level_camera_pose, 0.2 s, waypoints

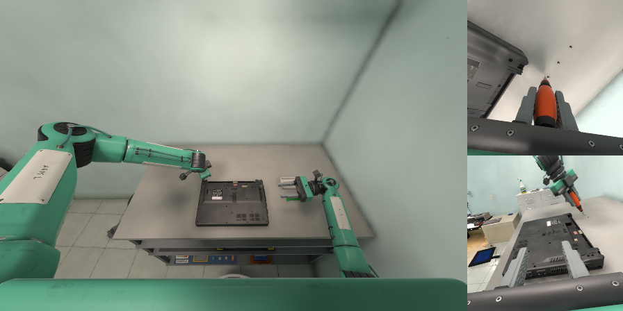R 227 640 390, -99 12 -1, -1 0 100, 50. L -155 669 529, -1 88 48, -44 -43 79, 26. Base. Head 0 46. Camera 759, 0 72 69, 100 0 0
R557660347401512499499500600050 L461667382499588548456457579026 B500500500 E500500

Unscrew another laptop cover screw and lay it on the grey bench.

L461663381499588548456457579000
